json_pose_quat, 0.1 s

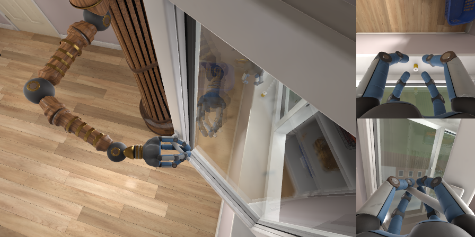R 852 -182 434, 46 88 -15, -67 45 59, 14, tips 0 -16 179, 17 0 179, 0 17 179, -17 1 179. L 586 447 170, 8 8 -99, -100 1 -8, 54, tips 0 37 179, 37 0 179, 0 -37 178, -37 0 179. Camera 1036 -262 1247, -38 14 -91, 48 87 -6
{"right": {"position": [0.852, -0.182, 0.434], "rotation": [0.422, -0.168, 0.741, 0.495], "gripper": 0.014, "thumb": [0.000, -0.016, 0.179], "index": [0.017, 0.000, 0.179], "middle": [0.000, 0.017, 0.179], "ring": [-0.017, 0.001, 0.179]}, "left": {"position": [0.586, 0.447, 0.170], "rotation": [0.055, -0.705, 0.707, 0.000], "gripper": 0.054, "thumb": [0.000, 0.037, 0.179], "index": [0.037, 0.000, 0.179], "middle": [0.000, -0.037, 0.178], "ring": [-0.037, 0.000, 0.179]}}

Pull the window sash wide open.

{"right": {"position": [0.869, -0.227, 0.435], "rotation": [0.413, -0.197, 0.736, 0.499], "gripper": 0.000, "thumb": [0.000, -0.012, 0.177], "ring": [-0.012, -0.006, 0.177]}, "left": {"position": [0.586, 0.446, 0.170], "rotation": [0.055, -0.705, 0.708, -0.001], "index": [0.038, 0.000, 0.179]}}
